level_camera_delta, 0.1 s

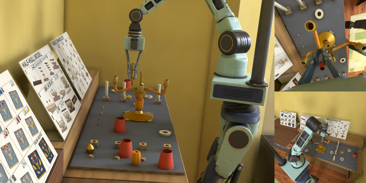R 2 403 1825, 0 100 -10, 100 0 0, 13. Base. Camera 1418, 2 26 97, 100 -6 0

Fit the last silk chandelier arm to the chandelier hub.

R504501500500500500494 B500500500
